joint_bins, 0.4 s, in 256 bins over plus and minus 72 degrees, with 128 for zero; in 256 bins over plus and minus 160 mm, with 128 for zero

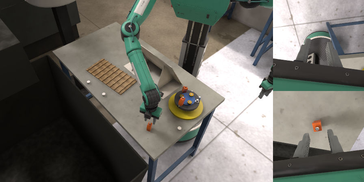R joints 69 5 -102 49 -98 66 48, 688 -24 957, 0 1 -100, 1 100 1, 40. L joints -4 99 -52 121 61 -39 -90, 270 517 1006, 0 0 -100, 75 -66 0, 35. Torso joints 908. Base. Camera 1337 211 2023, -58 -29 -76, -44 90 -1

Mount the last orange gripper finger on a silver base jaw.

126 127 128 124 128 126 126 93 128 128 128 128 128 128 128 82 128 128 128 128
